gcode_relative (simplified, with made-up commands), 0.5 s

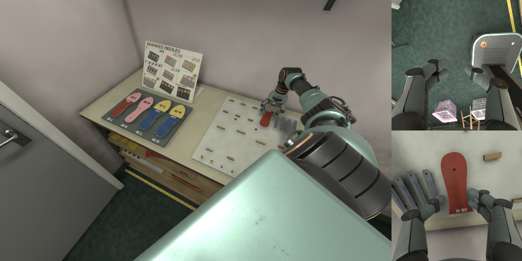R 353 -748 903, 0 0 -100, 94 34 0, 42, tips 0 -30 145, 12 29 146, -12 29 146. L 207 290 774, -3 13 -99, -11 -99 -12, 30, tips 0 24 145, 12 -23 147, -12 -23 147. Base. Head -36 52. Camera 112 -46 1512, 50 -36 -79, -59 -81 0

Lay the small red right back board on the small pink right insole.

T1 G91 G1 X0.1 Y1.9 Z0.5 A0.0 B0.0 C0.0 S42.8
